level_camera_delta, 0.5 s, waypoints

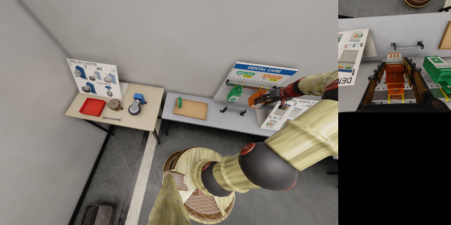R 656 695 411, 5 96 26, -98 0 20, 55. Base. Camera 945, 0 90 43, 100 0 0

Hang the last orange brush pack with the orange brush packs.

R500500500499499500513 B500500500
